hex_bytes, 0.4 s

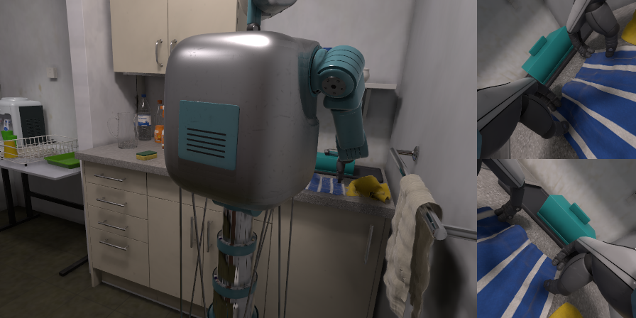R 483 396 1271, 1 100 3, 31 -3 95, 32, tips 15 24 125, 21 70 125, 4 71 125. L 327 397 1320, 2 100 2, -62 2 -79, 32, tips 14 -23 123, 21 -70 125, 4 -71 125. Base. Camera 706, 1 25 97, 100 -5 0

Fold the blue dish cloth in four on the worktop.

800800800800800800A9C800800800800800800800800800800800800800800800FFE80F6F77CA8008A67E280085F7E0800800800
